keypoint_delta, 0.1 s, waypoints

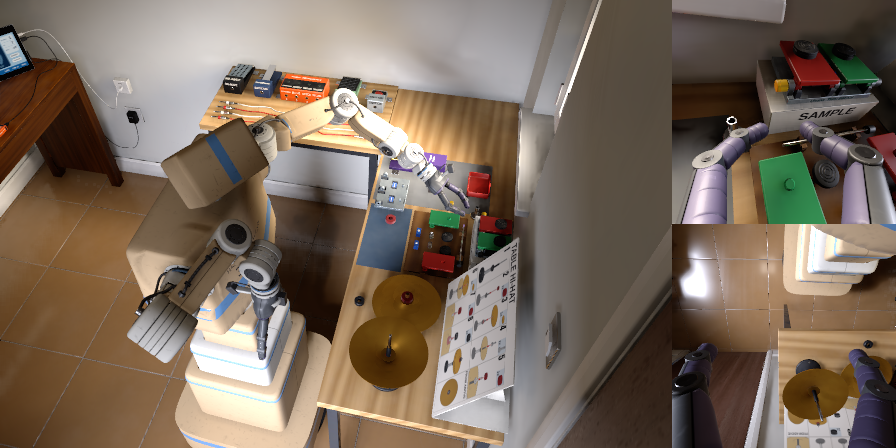R -161 1133 665, 0 100 0, 26 0 97, 126, tips 0 -74 146, 0 74 147. L 377 1383 1225, 71 50 -49, -45 -22 -87, 30, tips 0 24 146, 0 -23 147. Base. Camera 1467, -1 76 64, 100 2 0

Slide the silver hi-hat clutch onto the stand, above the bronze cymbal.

R500500500499500500500500500 L508498509514522533505509539t500500500i500500500 B500500500
